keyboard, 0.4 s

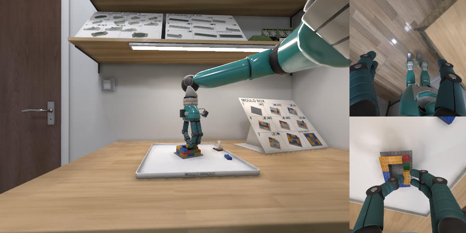R 64 104 464, 1 100 -1, 44 -1 -90, 12, tips 0 -16 145, 12 13 146, -12 13 146. L -377 -57 59, 0 100 0, 70 0 72, 126, tips 0 75 145, 12 -74 147, -12 -74 147. Base. Head -46 0. Camera 162, 0 0 100, 100 0 0

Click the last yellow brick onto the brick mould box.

R> a1 f9 x12
